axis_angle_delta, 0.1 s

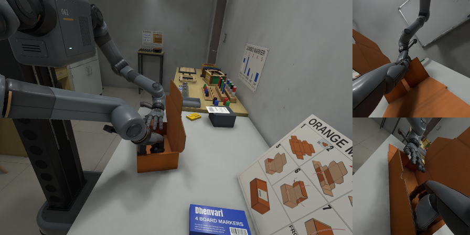R 447 -243 821, 8 -6 -99, 44 90 -1, 25, tips 17 18 124, 26 75 125, 6 44 75, -13 40 66. L 419 -64 804, -6 -59 -80, -13 80 -58, 27, tips 52 -105 73, 33 -142 97, 6 -153 101, -22 -145 96. Base. Camera 519 -720 1249, 2 88 -47, 100 3 8

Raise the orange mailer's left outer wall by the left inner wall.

right position: 0.1 0.0 -0.5; rotation: 0.48 -0.87 0.14 0.1; gripper: 2.5; thumb: 0.0 0.0 0.0; index: 0.1 0.0 0.0; middle: 0.0 0.0 -0.1; ring: 0.0 0.0 0.0
left position: -0.1 0.1 -0.8; rotation: 0.37 0.93 0.04 1.3; gripper: 2.7; thumb: 0.2 0.0 0.0; index: 0.0 0.0 0.0; middle: 0.0 0.1 0.1; ring: 0.0 0.1 0.0
base: 0.0 0.0 0.0
